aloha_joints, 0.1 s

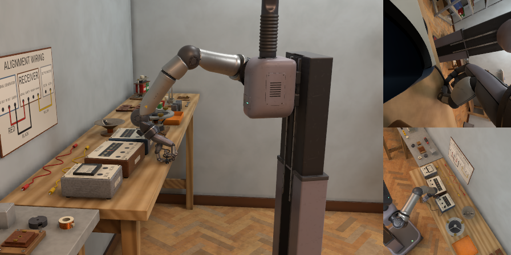R joints 111 -18 -7 78 -145 75 -19, 422 -32 858, 0 33 -94, -100 -2 0, 4, tips 14 27 90, 15 52 92, 5 36 62, -9 34 56. Torso joints 812. Base. Camera 578 1500 1418, -16 -95 -26, -99 16 0
[1.939, -0.322, -0.118, 1.355, -2.527, 1.303, -0.335, 0.05, 0.014, 0.027, 0.090, 0.015, 0.052, 0.092, 0.005, 0.036, 0.062, -0.009, 0.034, 0.056, 0.812, 0.000, 0.000, 0.000]

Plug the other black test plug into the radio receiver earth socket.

[1.937, -0.322, -0.118, 1.354, -2.527, 1.304, -0.335, 0.00, 0.015, 0.032, 0.087, 0.016, 0.043, 0.088, 0.005, 0.036, 0.060, -0.009, 0.034, 0.054, 0.812, 0.000, 0.000, 0.000]
